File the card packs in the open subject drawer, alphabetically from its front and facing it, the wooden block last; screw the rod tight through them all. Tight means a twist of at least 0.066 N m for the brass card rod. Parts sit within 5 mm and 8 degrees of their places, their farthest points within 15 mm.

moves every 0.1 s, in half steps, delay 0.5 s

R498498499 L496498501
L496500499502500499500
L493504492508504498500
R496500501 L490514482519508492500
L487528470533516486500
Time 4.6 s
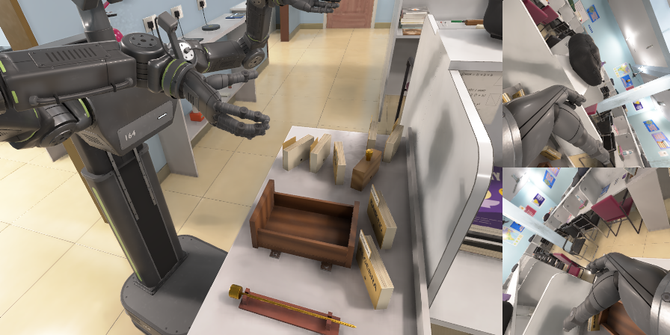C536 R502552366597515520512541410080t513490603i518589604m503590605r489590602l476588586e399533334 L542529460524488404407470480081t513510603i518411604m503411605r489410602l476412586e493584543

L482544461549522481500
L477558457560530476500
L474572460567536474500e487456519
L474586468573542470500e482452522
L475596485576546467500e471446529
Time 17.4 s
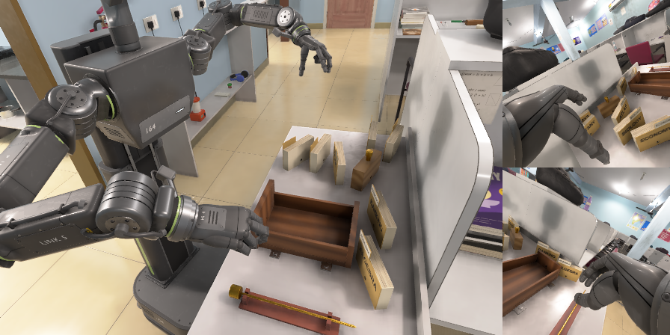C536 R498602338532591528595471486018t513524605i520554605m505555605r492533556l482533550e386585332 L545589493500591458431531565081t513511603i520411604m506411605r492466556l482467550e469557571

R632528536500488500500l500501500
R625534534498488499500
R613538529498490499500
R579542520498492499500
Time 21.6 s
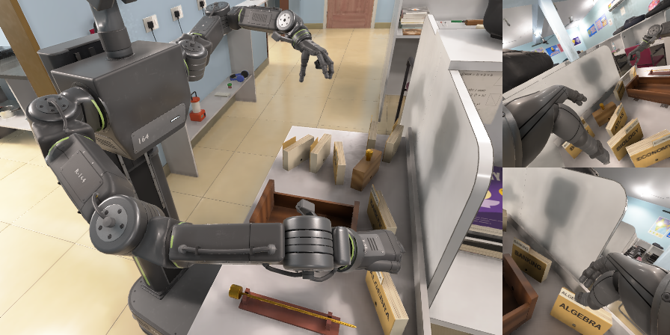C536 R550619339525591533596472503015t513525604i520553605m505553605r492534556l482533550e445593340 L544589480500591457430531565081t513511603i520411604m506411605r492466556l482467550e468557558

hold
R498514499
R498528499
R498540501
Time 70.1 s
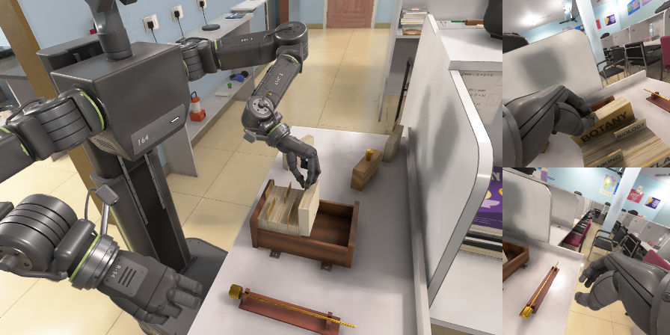C536 R473599313530591530585489449016t513525604i520554605m505554605r492534556l482533550e365570323 L525617388510589455408526530000t513464603i520456605m506456604r491464547l482465543e527564483

L499498502
hold
hold
hold
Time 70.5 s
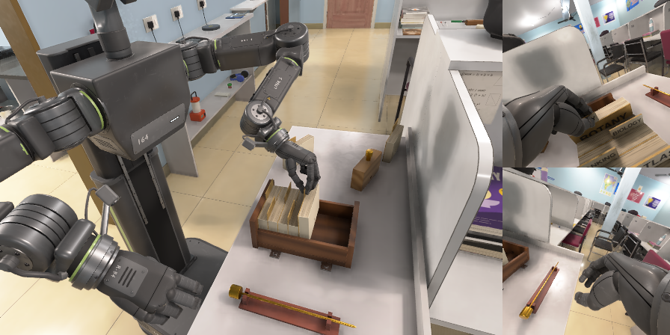C536 R473599313529591530585489449016t513525604i520554605m505554605r492534556l482533550e365569323 L525620387511590458408526531000t513464603i520456605m506456604r491464547l482465543e526564479

L501506502501500502500
L501514502502500506500
L500522500503500510500
L500524500503500510500t502473485i496518491m498512494
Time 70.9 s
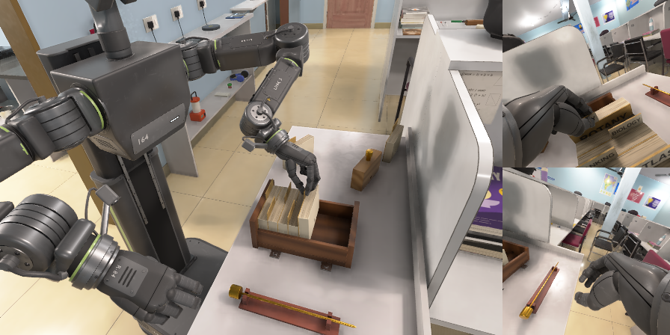C536 R473599313530591530585489449016t513525604i520554605m505554605r492534556l482533550e365569323 L525620386512590459408526531000t513464603i520456605m506457604r491464547l482465543e526564479

L500522500502500508500t500490496i499506497m499504498
L498518501t500501500i500499500m499500500
L499510502t500501500m500499500
Lt500501500i500498500m500498500
Lt500501500i500498500m500498500
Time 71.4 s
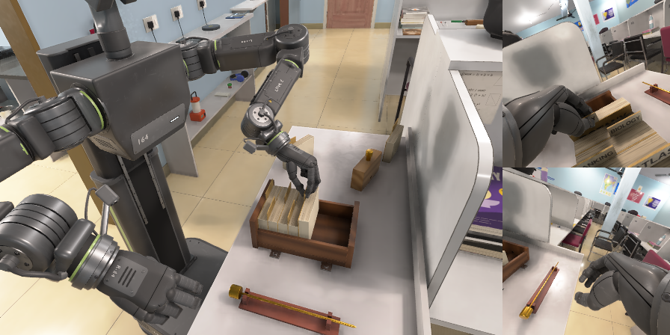C536 R473599313530591530585489449016t513525604i520554605m505554605r492534556l482533550e365569323 L525622386509591460408523531000t513464603i520456605m506456604r491464547l482465543e526565478

Lt500505500i500494500m500494500r500501501l500500501
Lt500507500i500493500m500493500r500502503l501502502
Li500495500r500501505l500502504
Ll500501503
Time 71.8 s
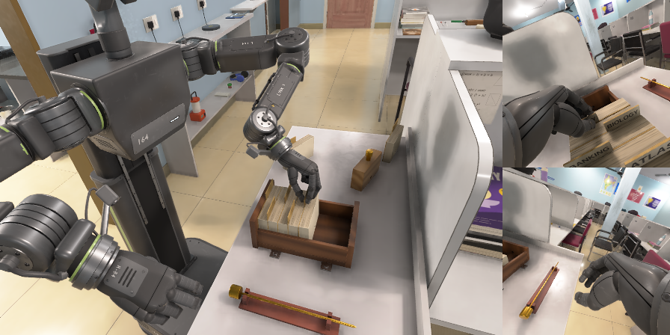C536 R473599313530591530585489449016t513525604i520554605m505554605r492534556l482533550e365569323 L525626386506592461407520531000t513467604i520454606m506455605r491464547l482465543e527567478

L499488502r500500502e500486500
L499470502t499502501r500500502l500500501
L498444507l500500501
L500420515500502500500m499500500r500500502l500500501
